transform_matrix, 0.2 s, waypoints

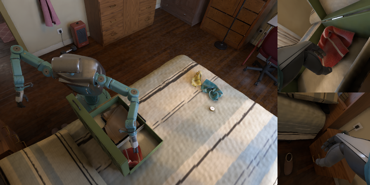R 468 -369 91, -7 0 -100, 100 2 -7, 42, tips 15 18 124, 21 75 126, 4 75 125. L 644 618 46, 4 3 -100, -83 -55 -5, 47, tips 15 -16 124, 21 -78 126, 4 -78 125. Base. Camera 1146 650 1409, -61 -5 -79, -18 98 7
right matrix: -0.024 0.997 -0.074 0.468 1.000 0.024 0.000 -0.369 0.002 -0.074 -0.997 0.091; gripper: 0.042; thumb: 0.015 0.018 0.124; index: 0.021 0.075 0.126; middle: 0.004 0.075 0.125
left matrix: 0.551 -0.834 0.043 0.644 -0.835 -0.550 0.027 0.618 0.001 -0.051 -0.999 0.046; gripper: 0.047; thumb: 0.015 -0.016 0.124; index: 0.021 -0.078 0.126; middle: 0.004 -0.078 0.125
base: 0.000 0.000 0.000

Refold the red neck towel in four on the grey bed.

left matrix: 0.540 -0.840 0.046 0.644 -0.842 -0.539 0.032 0.618 -0.002 -0.056 -0.998 0.044; gripper: 0.051; thumb: 0.015 -0.014 0.124; index: 0.021 -0.080 0.126; middle: 0.004 -0.080 0.125
